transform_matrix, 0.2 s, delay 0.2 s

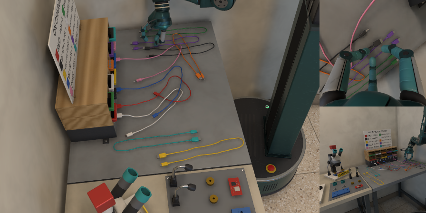R 494 -63 50, 30 2 -95, 55 -82 16, 29, tips 0 -18 153, 29 17 152, -15 9 152. Base. Camera 245 1081 1058, 13 -61 -78, -99 -14 -6
matrix: 0.775 0.555 0.304 0.494 0.575 -0.817 0.025 -0.063 0.262 0.156 -0.952 0.050; gripper: 0.029; thumb: 0.000 -0.018 0.153; index: 0.029 0.017 0.152; middle: -0.015 0.009 0.152
base: 0.000 0.000 0.000

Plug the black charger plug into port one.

matrix: 0.790 0.472 0.392 0.495 0.510 -0.860 0.008 -0.058 0.341 0.194 -0.920 0.019; thumb: 0.000 -0.018 0.152; index: 0.029 0.017 0.153; middle: -0.016 0.008 0.152
